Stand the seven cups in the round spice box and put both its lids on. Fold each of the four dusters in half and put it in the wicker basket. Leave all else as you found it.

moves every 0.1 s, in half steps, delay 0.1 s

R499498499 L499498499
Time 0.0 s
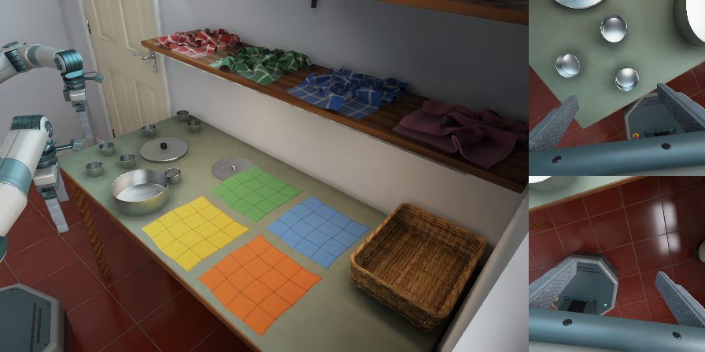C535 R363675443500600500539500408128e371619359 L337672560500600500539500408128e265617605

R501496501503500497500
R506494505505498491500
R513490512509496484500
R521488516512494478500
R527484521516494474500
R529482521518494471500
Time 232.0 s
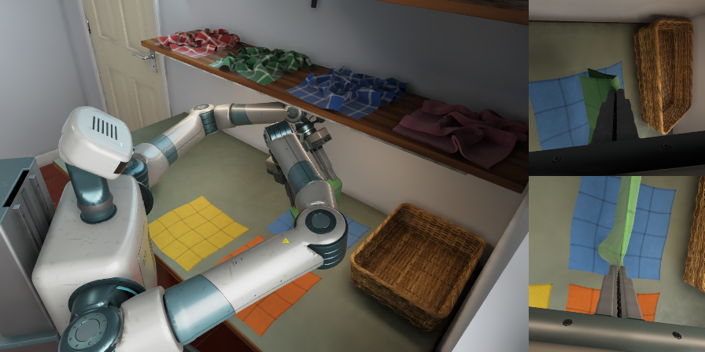C535 R533681462526596508572486431002e531626373 L568681497551573455553432450002e453650545

B518473500
B512482499
hold
hold
hold
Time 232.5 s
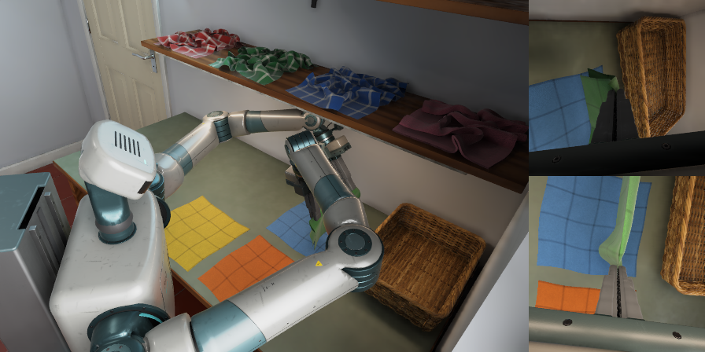C535 R545681451526596508571486431002e542626363 L580681486551573455553432450002e464650534

hold
hold
hold
hold
hold
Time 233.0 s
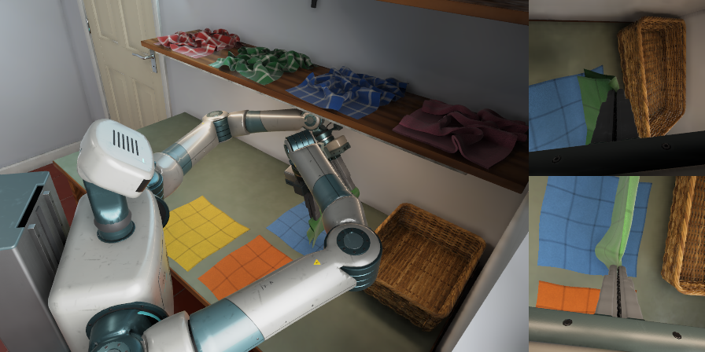C535 R544681451526596508571486431002e542626363 L579681486551573455553432450002e464650535

hold
hold
hold
hold
hold
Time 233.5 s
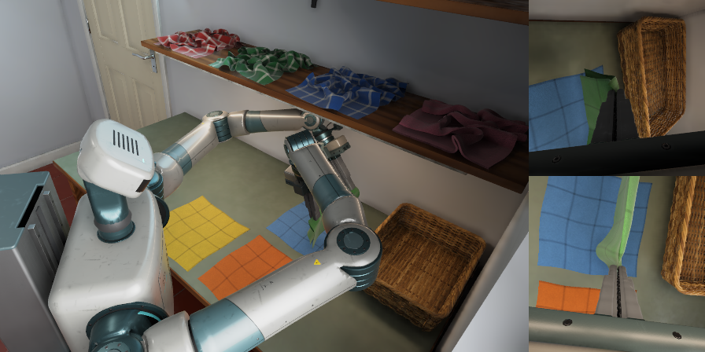C535 R544681451526596508571486431002e542626363 L579681486551573455553432450002e464650535

hold
hold
hold
hold
hold
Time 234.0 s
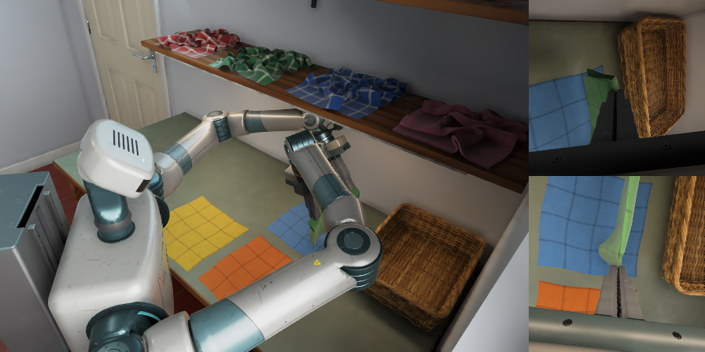C535 R544681451526596508571486431002e542626363 L579681486551573455553432450002e464650535

hold
hold
hold
hold
hold
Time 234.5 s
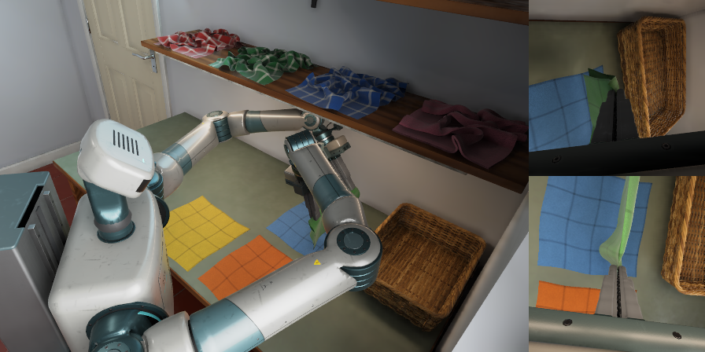C535 R544681451526596508571486431002e542626363 L579681486551573455553432450002e464650535

hold
hold
hold
hold
hold
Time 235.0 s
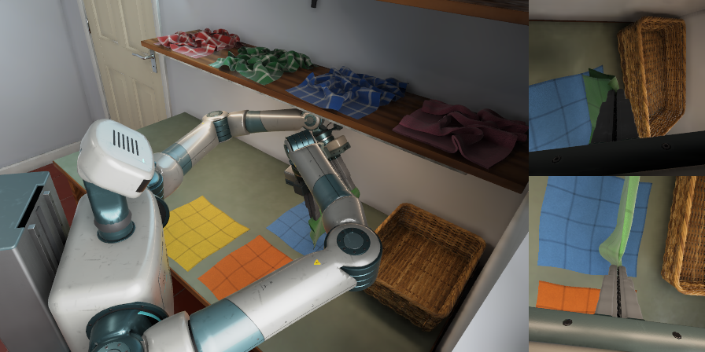C535 R544681451526596508571486431002e542626363 L579681486551573455553432450002e464650535

hold
hold
R508498491499500499500 L508496491
R522498485496500496500 L522496485
R540498474494500492500 L538496475501498499500
R552496463491500489500 L551496468
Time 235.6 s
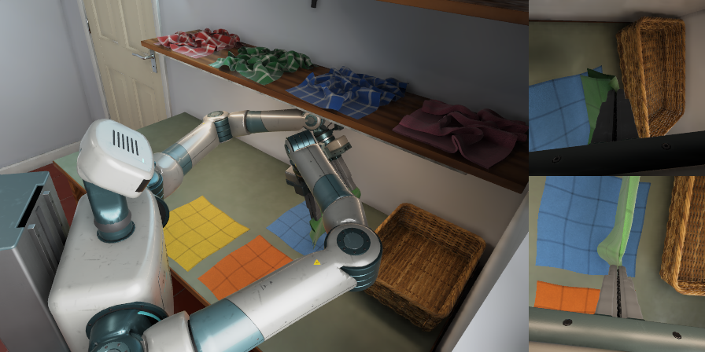C535 R545681450527596507571485432002e542626362 L581681486551573455553432450002e465650534

R560496457489500488500 L560496460503496497500
R567494453488500486500 L564494456
R568496451488500486500 L566494454503496497500
R568496451488500486500 L566494454503496497500
R567496450488500486500 L567496453
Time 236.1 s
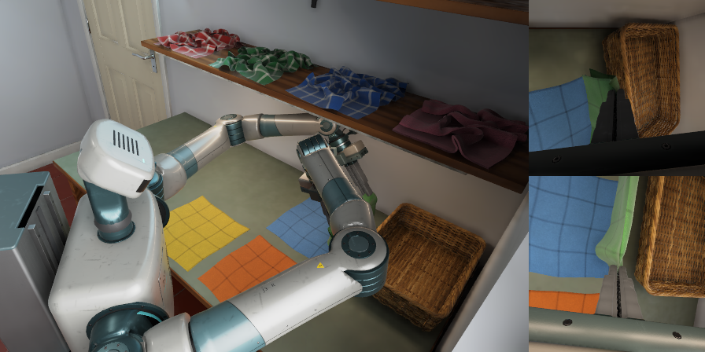C535 R559681442535594500570474433002e544624358 L593681478552573456553432450002e478650528

R565496449486500485500 L565496451503496494500
R564496447486500485500e505496491 L564496450e563492454
R564496447486500485500 L563496449
R562496446488500486500 L561496447503498497500
R562496443487500488500 L560496446503496497500
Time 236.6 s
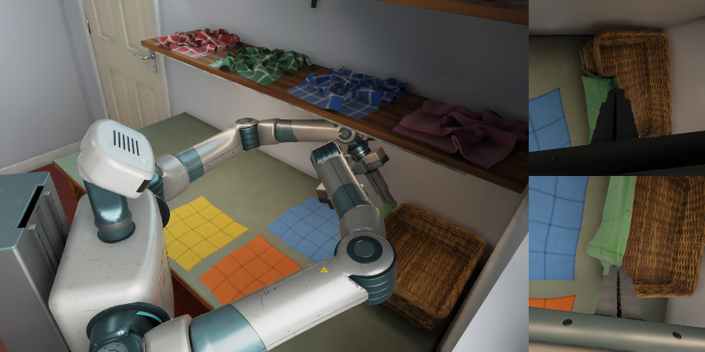C535 R573680432544589491567461436002e545622353 L608680468554573458553432450002e491649519

R561496442488500489500 L558498445
R558498442487502491500 L557498443
R557498443487502491500 L556500440501498499500
R555500442485504492500 L555498442
R550498448488502492500 L551498446503498497500
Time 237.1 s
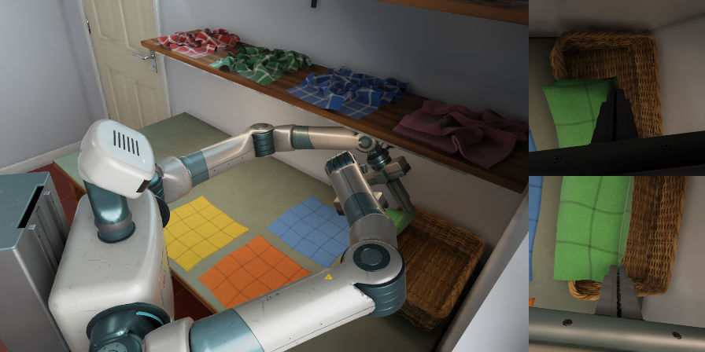C535 R587681420551584483563450440002e547621347 L621680456556573460553432450002e503648507

R543500452490502493500 L544498454
R532498464491502495500 L532498464
R521498473 L523498475
R511498485 L511498485
R504498493
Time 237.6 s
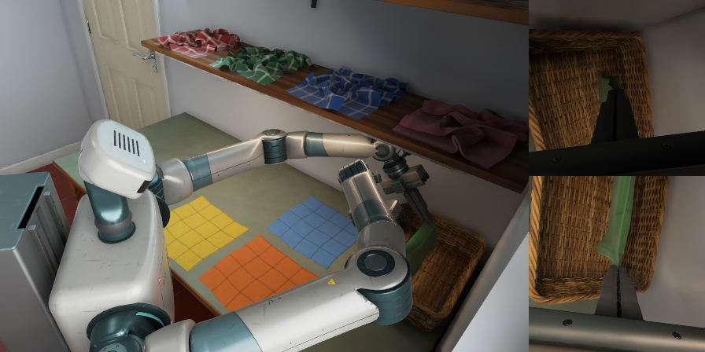C535 R596681411554581476560443443002e548621343 L630681447557573461553432450002e511647497

hold
hold
hold
hold
hold
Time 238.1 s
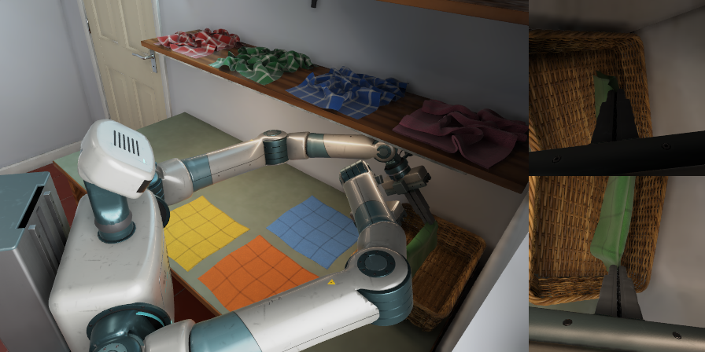C535 R596681411554581475560443444002e548621343 L631681447557573461553432450002e512647496

hold
hold
hold
hold
hold
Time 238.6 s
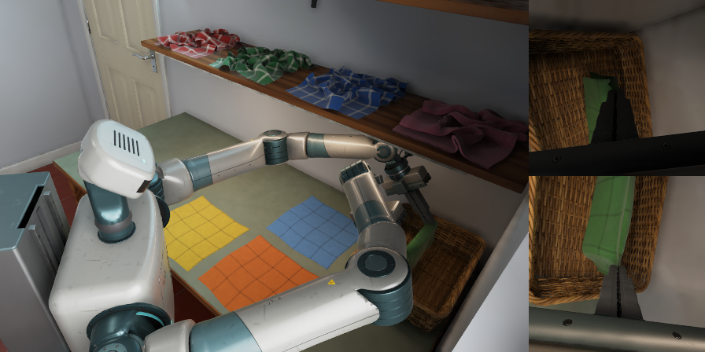C535 R596681411554581475560443444002e548621343 L631681447557573461553432450002e512647496

hold
hold
hold
hold
hold
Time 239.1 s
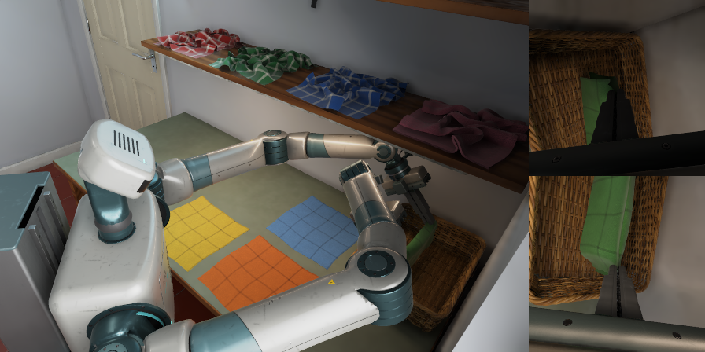C535 R596681411554581475560443444002e548621343 L631681447557573461553432450002e512647496

hold
hold
hold
hold
hold
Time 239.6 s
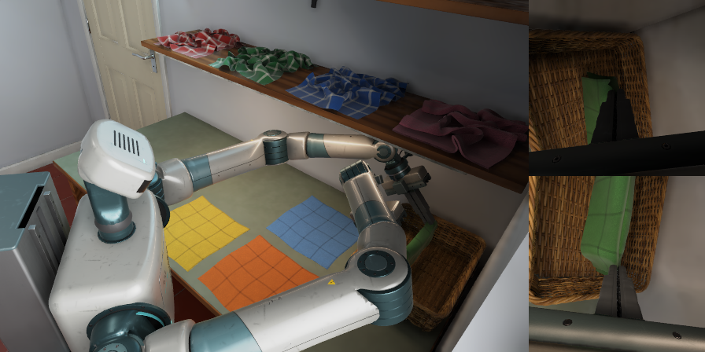C535 R596681411554581475560443444002e548621343 L631681447557573461553432450002e512647496

hold
hold
hold
hold
hold
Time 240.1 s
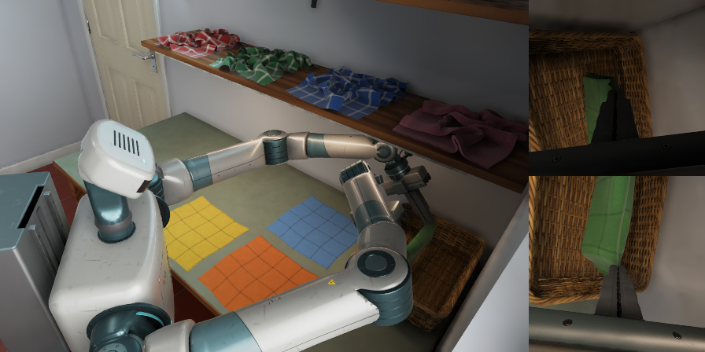C535 R596681411554581475560443444002e548621343 L631681447557573461553432450002e512647496

hold
hold
hold
hold
hold
R504498493499500499500 L504498493
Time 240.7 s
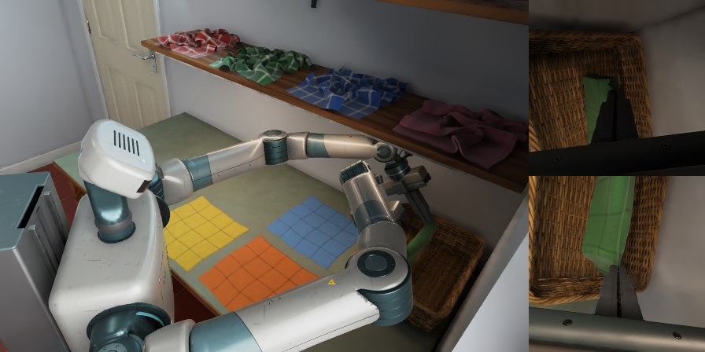C535 R596681411554581475560443444002e548621343 L631681447557573461553432450002e512647496

R508500488496502499500 L508498488
R515500481493504499500 L515500481
R517502478492506500500e498506511 L517502478500500500500e522496466
R523504475490506499500e499512513 L523502475e525496460
R524504473489506501500e497502516 L524502473499500499500e526498456
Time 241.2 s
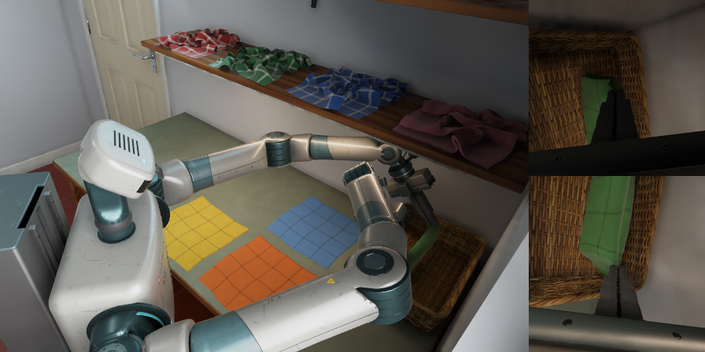C535 R599681408553579471558441445002e548621344 L633682444556573461553432450002e514647493

R525504472489506501500e494494519 L525502472
R527504470489508501500e492494517 L525504472
R527504470490508499500e495502517 L527504470
R527504470490506499500 L527504470
R527504470487506499500 L527502470
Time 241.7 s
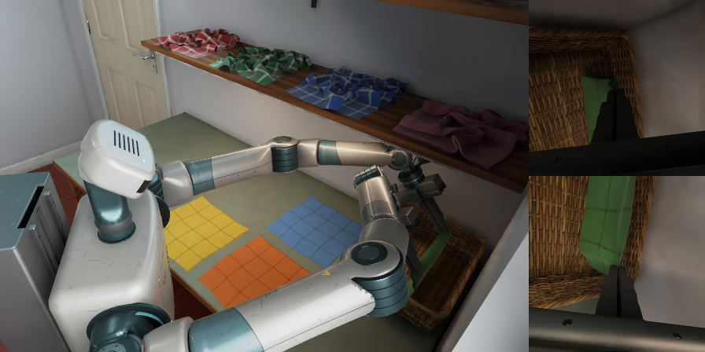C535 R605683402551577462556436447002e546620347 L639683438557572460553431450002e518647485

R524504470489506501500 L525502472
R521504473490506499500 L523502475
R519502476492506500500 L520504478500500497500
R515500481493504499500 L515502481
R509500487 L509500487
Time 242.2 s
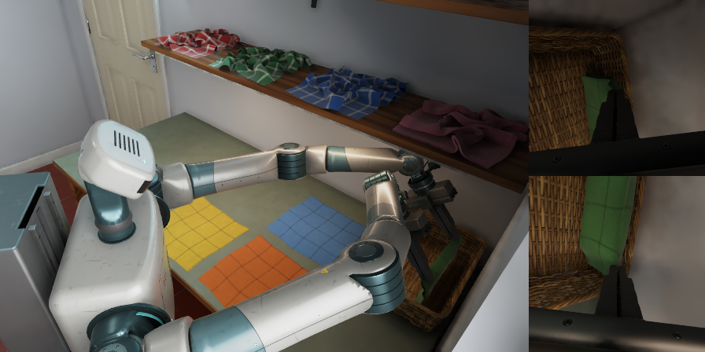C535 R611684397549574454554433449002e546622349 L645684433557572460552431450002e523647475

R504498493496502499500
R501498496
L497496497
hold
L497498497
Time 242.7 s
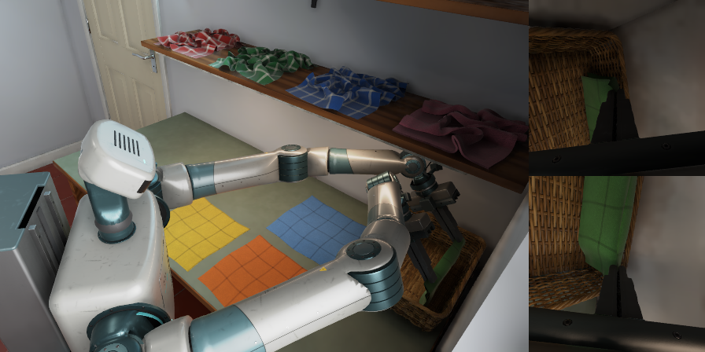C535 R612684396549573451553431450002e546623351 L646684432557572460552431450002e524647473

hold
hold
hold
hold
hold
hold
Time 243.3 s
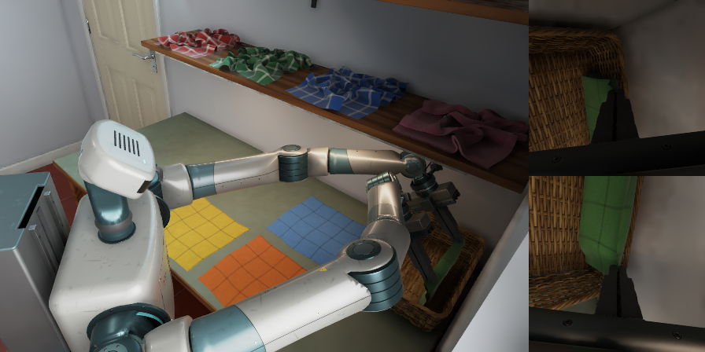C535 R612684396549573451553431450002e546623351 L646684432557572460552431450002e524647473

hold
R496500499501500501500 L494500500500500500500
R493502502 L492502503500500503500
R490506505503500503500 L488504505502500504500
R489508506503500503500 L486506506
R489508506503500503500 L486506506503500503500
R489508506503500503500 L488508508503500503500
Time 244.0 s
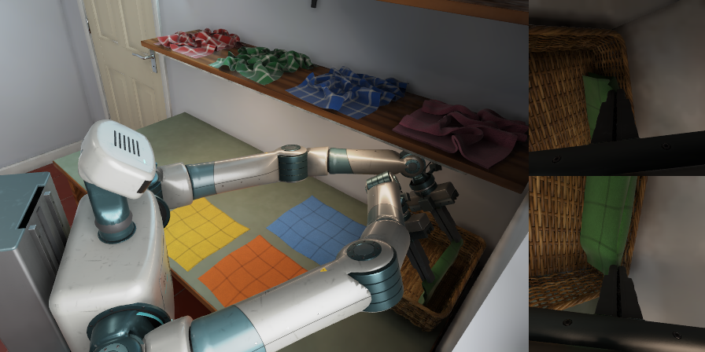C535 R611685397548574452554432449002e546623351 L646685433556573460553432450002e524647473

R489508506503500503500 L488508508
R489508506503500503500 L488508505503500503500
R489506506503500503500 L488506505502500504500
R489506506504500504500 L488506505502502504500
R488506505 L488506505502502504500
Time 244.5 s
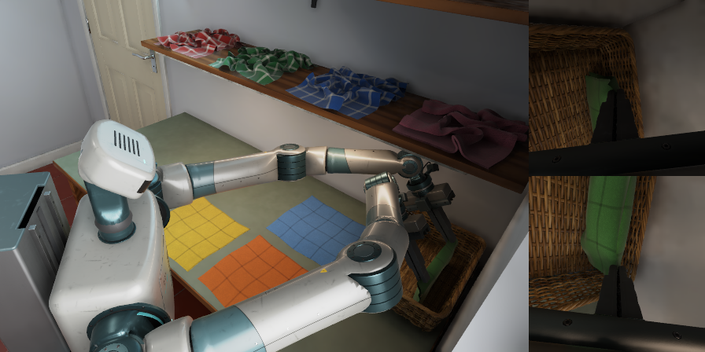C535 R609687399546576454555435448002e546624351 L643687435554575462555434449002e523647475

R488508505503500503500 L488508505503500503500
R489508506503500503500 L488508508503500503500
R489508506503500503500 L488508508503500503500
R489508506503500503500 L488508508
R490508505503500503500 L488508505503500503500
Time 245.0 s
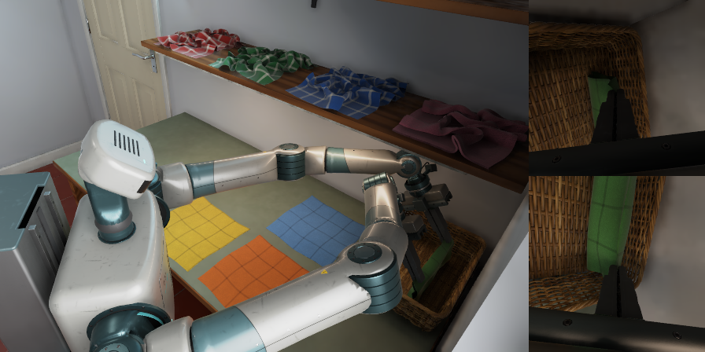C535 R607689400544578456557438446002e546625351 L641690437552577463556436447002e522648476

R490508505503500503500 L488508505503500503500
R489508506503500503500 L489506506503500503500
R489508506503500503500 L489506506503500503500
R489508506503500503500 L489508506502500504500
R489508506503500503500 L488508505
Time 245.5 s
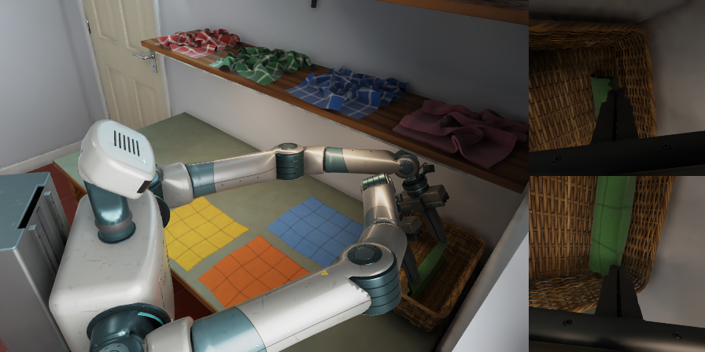C535 R605691402543580457558440445002e547626351 L640691438551578464557438446002e522648478

R489508506503500503500 L488508505503500503500
R489508506503500503500 L489508506503500503500
R490508505 L489508506503502503500
R490508505503500503500 L489508506503502503500
R490508505 L489508506503500503500
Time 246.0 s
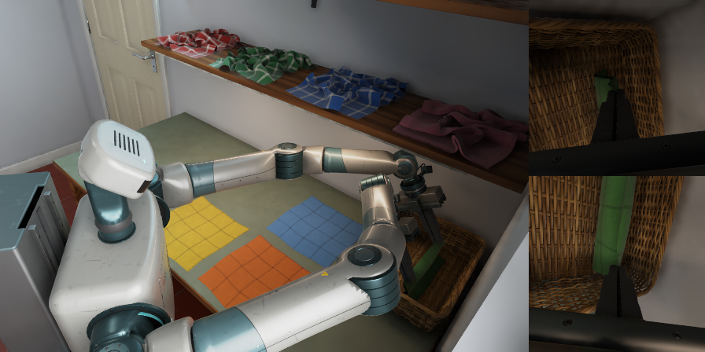C535 R603694404541581459559442444002e547627352 L638694440548580465559441445002e521649479

R489508506503500503500 L488508505503500503500
R489508506 L486508506503500503500
R490508508504500501500 L488508508503500503500
R492508506 L489508506502500504500
R490508505503500503500 L489508506502500504500
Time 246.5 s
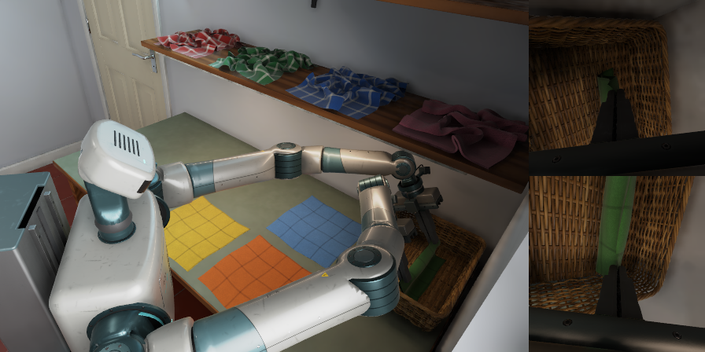C535 R601696405540583460560444443002e547628352 L636696442547582467560443444002e521649480

R490508505503500503500 L489508503
R490510505503500503500 L489508506503500503500
R489510506503500503500e499510504 L489508506e501498496
R489510506503500503500e500514503 L489506506503500503500
R490508505503500503500 L490506505503500503500
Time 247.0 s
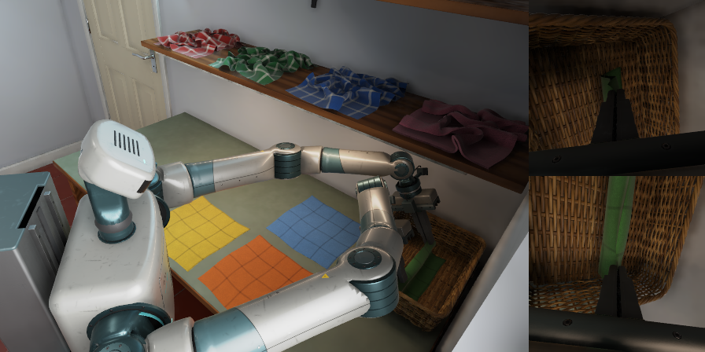C535 R600698407538584462561446442002e547630352 L634698443545583467561445443002e520650481

R490508505503500503500 L488508505
R490508505 L488508505503502503500
R489510506503500503500 L489510506503500503500
R489508506 L489508506503500503500
R490508505503500503500 L489508506502500504500
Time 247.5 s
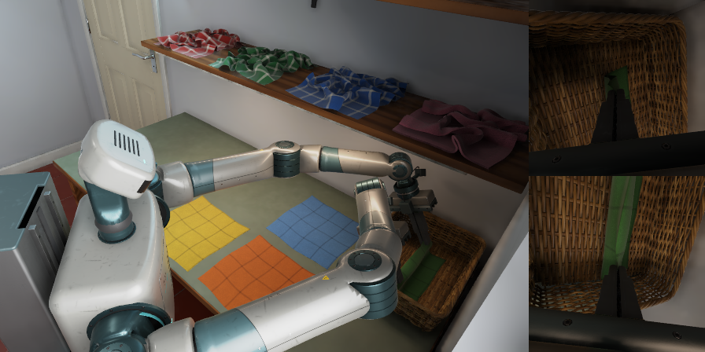C535 R598701409537586464562448441002e547631353 L632701445543585469562447442002e520650483

R490508505 L489508506
R490508505503500503500 L490508505503500503500
R489510506503500503500 L490508505503500503500
R489510506 L490508505503500503500
R490510505503498503500 L489508506503500503500
